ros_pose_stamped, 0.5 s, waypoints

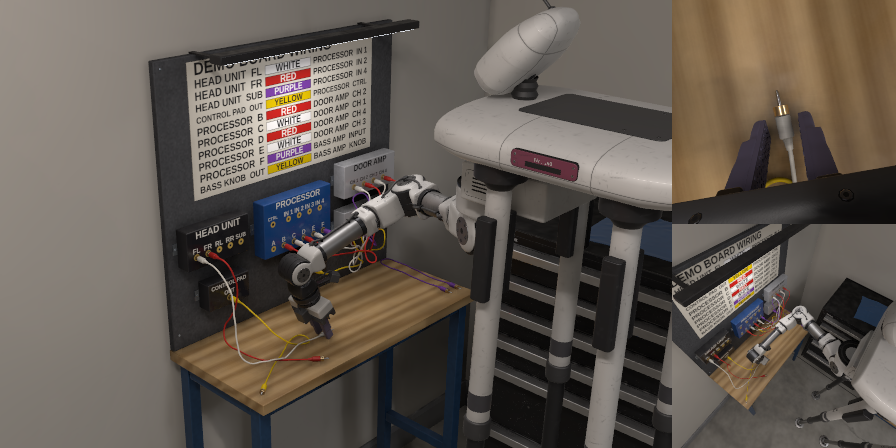R 647 90 15, 0 -42 -91, -100 0 0, 26. Camera -781 1483 1117, 65 -66 -38, -71 -71 0
pose: {position: {x: 0.6475, y: 0.0904, z: 0.0151}, orientation: {x: 0.690, y: -0.691, z: 0.151, w: 0.152}}
gripper: {position: 0.0263}

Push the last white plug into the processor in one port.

pose: {position: {x: 0.6469, y: 0.0897, z: 0.0131}, orientation: {x: 0.690, y: -0.691, z: 0.150, w: 0.153}}
gripper: {position: 0.0003}
